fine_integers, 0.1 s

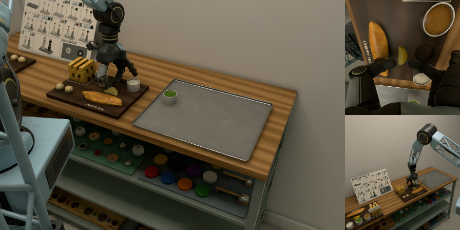R 692 -63 911, -9 4 -100, 93 -35 -10, 27, tips 0 -27 158, 30 121 160, 0 24 160, -30 120 161. Camera -404 -405 1600, 80 8 -60, 10 -99 1
69249,-6313,91132,-25154,-17357,819,2741,0,-2679,15800,3034,12070,16033,0,2392,16000,-3034,11973,16093

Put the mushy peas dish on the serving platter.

69251,-6298,94940,-25149,-17340,833,2807,0,-2729,15822,3034,12400,15770,0,2414,15992,-3034,12406,15727
